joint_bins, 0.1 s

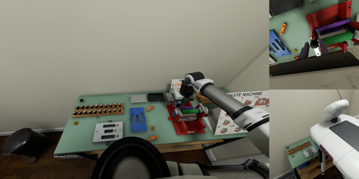R joints 102 101 -93 114 -82 83 15, 560 -322 150, 0 -2 -100, -6 -100 2, 35. Torso joints 666. Base. Camera 249 -6 657, 68 -5 -73, -8 -100 0

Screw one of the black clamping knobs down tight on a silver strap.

128 124 130 128 126 131 85 81 128 128 128 128
